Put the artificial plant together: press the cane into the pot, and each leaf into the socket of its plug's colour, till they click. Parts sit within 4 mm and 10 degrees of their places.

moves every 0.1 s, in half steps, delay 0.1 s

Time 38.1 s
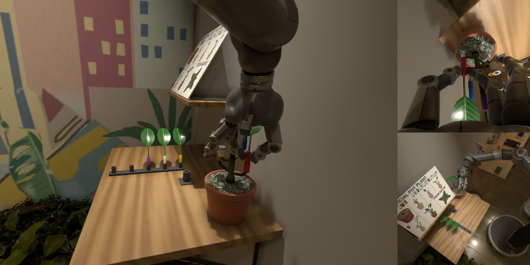C515 R528537361512593536409496540005t500485674i530595676m500513677r470595677e446453274

R500530500t500531483m500452467
R502502501
R500502500
hold
hold
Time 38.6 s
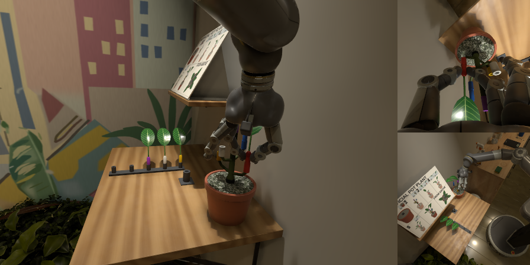C515 R529537361512593536409496540005t500485674i530595676m500514677r470595677e446453274

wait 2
R500502500t500519491m500468483
R500500500t500503499m500494498
Rt500499500m500501500
R498498499t500498500m500502500
R493484493t500497500m500502500
R484468487499500497500t500495500i500505497m500505500r500505497
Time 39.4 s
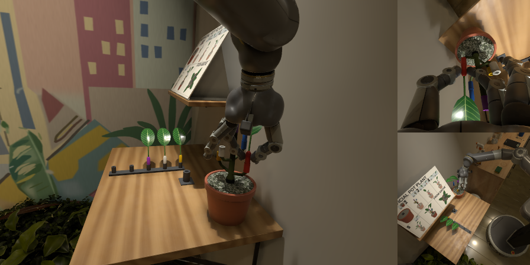C515 R528537360512593535409496540011t500482675i530595676m500516678r470595677e446451273

R467448488499498494500t500493500i500516491m500505500r500517491
R447440497498496492500t500495501i500517491m500504500r500520488
R427452517497494491500t500498501i500520487r500519487e474444462
R412472536495492490500i500515489e478448479
R411498552494492491500i500510492r500509493e487458501
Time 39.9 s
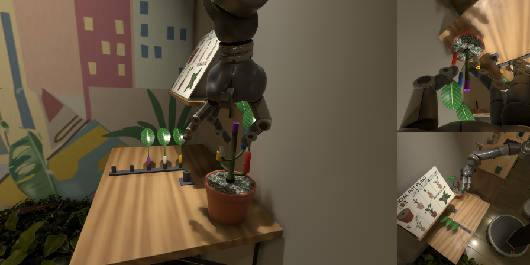C515 R517525360517592534408503538022t500476675i530613666m500521678r470615665e441439264

R415516562495492492500i500506495r500506495e497472519
R420532565496492495500e504486531
R425540564495494497500e509494541
R429544566496496500500e513502549
R430548567497496501500e516510553
